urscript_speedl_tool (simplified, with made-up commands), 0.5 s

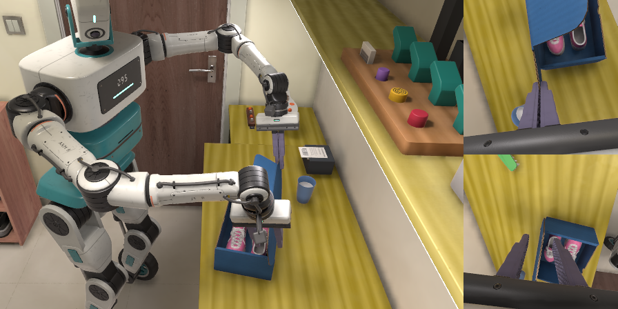R 138 748 652, 25 93 26, -96 21 18, 44. L 200 763 984, 14 94 -32, -96 20 17, 2. Base. Camera 974, 4 60 80, 100 -6 0

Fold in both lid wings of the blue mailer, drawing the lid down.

right: speedl(in_tool([-0.001, 0.001, 0.026, 0.00, 0.01, 0.00]), a=5)
right: rq_move(241)
left: speedl(in_tool([0.000, 0.000, 0.000, 0.00, 0.00, 0.00]), a=5)
left: rq_move(255)
set_base([0.000, 0.000, 0.000])
